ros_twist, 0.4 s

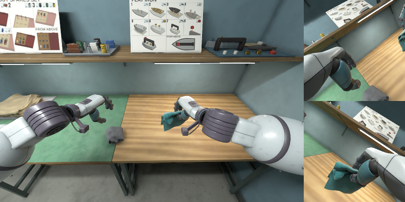R 654 -141 998, 46 10 -88, 86 18 47, 9, tips 24 46 152, 30 75 155, 6 75 155. L 646 230 1006, 41 -12 -91, -87 25 -42, 50, tips 21 -23 153, 29 -93 155, 6 -93 155. Base. Head 0 37. Camera 223 -1 1403, 80 0 -60, 0 -100 0

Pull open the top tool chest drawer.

right_twist: {linear: {x: 0.001, y: 0.001, z: 0.000}, angular: {x: 0.00, y: 0.01, z: 0.01}}
right_gripper: {position: 0.000}
right_thumb: {thumb_x: 0.000, thumb_y: 0.000, thumb_z: 0.000}
right_index: {index_x: 0.000, index_y: 0.000, index_z: 0.000}
right_middle: {middle_x: 0.000, middle_y: 0.000, middle_z: 0.000}
left_twist: {linear: {x: 0.000, y: 0.001, z: 0.001}, angular: {x: -0.01, y: -0.01, z: -0.01}}
left_gripper: {position: 0.049}
left_thumb: {thumb_x: 0.000, thumb_y: 0.000, thumb_z: 0.000}
left_index: {index_x: 0.000, index_y: 0.000, index_z: 0.000}
left_middle: {middle_x: 0.000, middle_y: 0.000, middle_z: 0.000}
cmd_vel: {linear: {x: 0.000, y: 0.000}, angular: {z: 0.000}}
head: {pan: 0.00, tilt: 0.00}
